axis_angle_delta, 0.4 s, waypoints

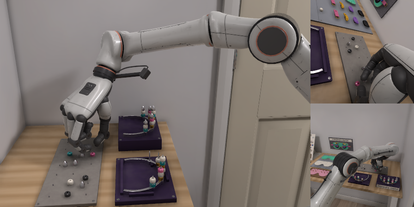R 618 -402 22, 0 -1 -100, 85 53 0, 3, tips 24 49 155, 26 84 156, 9 62 105, -14 57 94, -31 55 85. Base. Camera 737 351 440, -35 -87 -36, -93 37 1

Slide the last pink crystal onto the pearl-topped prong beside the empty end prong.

position: 0.4 0.8 -1.4; gripper: 0.3; thumb: 0.1 0.2 0.0; index: -0.1 -0.1 0.0; middle: 0.0 0.0 0.0; ring: 0.0 0.1 -0.1; little: 0.0 0.0 0.0
base: 0.0 0.0 0.0
